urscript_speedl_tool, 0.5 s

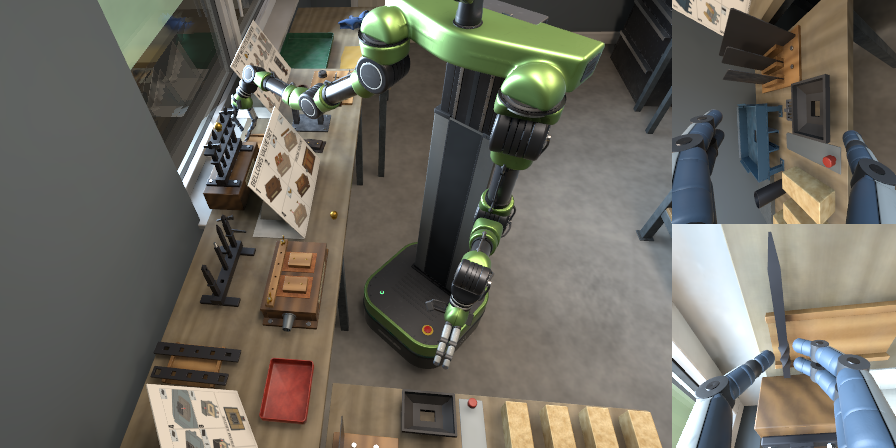R -462 1148 1521, -3 96 -27, 99 0 -11, 20, tips 0 -19 146, 12 18 147, -12 18 147. L 211 1120 465, -38 56 -74, 18 83 53, 126, tips 0 75 145, 12 -74 147, -12 -74 147. Base. Camera 1214, -5 77 64, 100 6 0

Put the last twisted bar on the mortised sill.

speedl(in_tool([0.013, 0.000, 0.062, 0.00, 0.00, 0.00]), a=5) # right
rq_move(215) # right
set_thumb([0.000, 0.000, 0.000]) # right
set_index([0.000, 0.000, 0.000]) # right
set_middle([0.000, 0.000, 0.000]) # right
speedl(in_tool([0.000, 0.000, 0.000, 0.00, 0.00, 0.00]), a=5) # left
rq_move(0) # left
set_thumb([0.000, 0.000, 0.000]) # left
set_index([0.000, 0.000, 0.000]) # left
set_middle([0.000, 0.000, 0.000]) # left
set_base([0.000, 0.000, 0.000])
